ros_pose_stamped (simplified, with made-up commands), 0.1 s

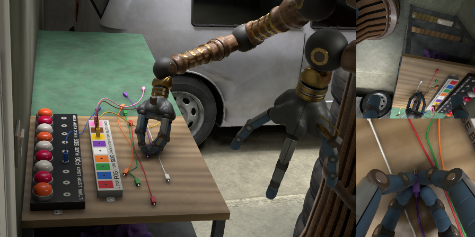R 570 -250 23, 21 54 -81, 44 -79 -42, 16, tips 0 -14 179, 17 0 179, 2 22 178, -19 -1 178. L 395 367 322, 5 -20 -98, 53 83 -15, 195, tips 0 110 179, 110 0 179, 0 -110 179, -110 0 179. Base. Camera 892 1336 885, -23 -88 -42, -97 21 10
right_pose: {position: {x: 0.5700, y: -0.2502, z: 0.0234}, orientation: {x: -0.932, y: -0.191, z: -0.168, w: 0.257}}
right_gripper: {position: 0.0158}
right_thumb: {thumb_x: 0.0000, thumb_y: -0.0139, thumb_z: 0.1789}
right_index: {index_x: 0.0169, index_y: -0.0004, index_z: 0.1792}
right_middle: {middle_x: 0.0020, middle_y: 0.0215, middle_z: 0.1778}
right_ring: {ring_x: -0.0194, ring_y: -0.0012, ring_z: 0.1784}
left_pose: {position: {x: 0.3945, y: 0.3670, z: 0.3223}, orientation: {x: 0.273, y: 0.956, z: -0.091, w: 0.051}}
left_gripper: {position: 0.1954}
left_thumb: {thumb_x: 0.0000, thumb_y: 0.1098, thumb_z: 0.1788}
left_index: {index_x: 0.1098, index_y: 0.0000, index_z: 0.1788}
left_middle: {middle_x: 0.0000, middle_y: -0.1098, middle_z: 0.1788}
left_ring: {ring_x: -0.1098, ring_y: 0.0000, ring_z: 0.1788}
base: {forward: 0.0000, left: 0.0000, turn_left: 0.000}

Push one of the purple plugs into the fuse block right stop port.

right_pose: {position: {x: 0.5699, y: -0.2496, z: 0.0219}, orientation: {x: -0.932, y: -0.191, z: -0.167, w: 0.258}}
right_gripper: {position: 0.0135}
right_thumb: {thumb_x: 0.0000, thumb_y: -0.0089, thumb_z: 0.1789}
right_index: {index_x: 0.0109, index_y: -0.0004, index_z: 0.1792}
right_middle: {middle_x: 0.0005, middle_y: 0.0237, middle_z: 0.1786}
right_ring: {ring_x: -0.0205, ring_y: -0.0003, ring_z: 0.1791}
left_pose: {position: {x: 0.3947, y: 0.3669, z: 0.3223}, orientation: {x: 0.273, y: 0.956, z: -0.091, w: 0.051}}
base: {forward: -0.0001, left: 0.0000, turn_left: 0.000}
